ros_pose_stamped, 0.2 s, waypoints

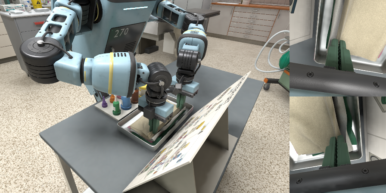R 496 -294 43, 0 -1 -100, 100 0 0, 2. L 500 -103 45, 0 0 -100, -100 1 0, 2. Base. Camera 742 -677 472, -51 67 -54, 79 62 3
right_pose: {position: {x: 0.4961, y: -0.2941, z: 0.0429}, orientation: {x: 0.708, y: 0.706, z: -0.004, w: 0.006}}
right_gripper: {position: 0.0021}
left_pose: {position: {x: 0.5002, y: -0.1032, z: 0.0449}, orientation: {x: -0.703, y: 0.712, z: 0.001, w: 0.001}}
left_gripper: {position: 0.0022}
base: {forward: 0.0000, left: 0.0000, turn_left: 0.000}

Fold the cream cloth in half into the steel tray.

right_pose: {position: {x: 0.5011, y: -0.2942, z: 0.0379}, orientation: {x: 0.708, y: 0.706, z: -0.003, w: 0.007}}
right_gripper: {position: 0.0014}
left_pose: {position: {x: 0.5052, y: -0.1044, z: 0.0399}, orientation: {x: -0.702, y: 0.712, z: 0.000, w: 0.002}}
left_gripper: {position: 0.0005}
base: {forward: 0.0000, left: 0.0002, turn_left: 0.000}
